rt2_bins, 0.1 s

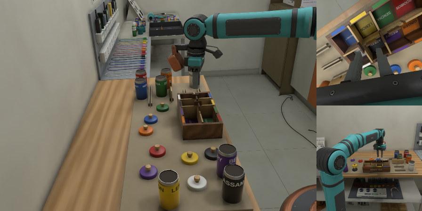R 686 -68 1006, 0 1 -100, -3 100 1, 28. Camera 497 961 1466, 29 -84 -47, -95 -30 -5

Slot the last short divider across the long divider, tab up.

0 135 122 128 126 128 114 189
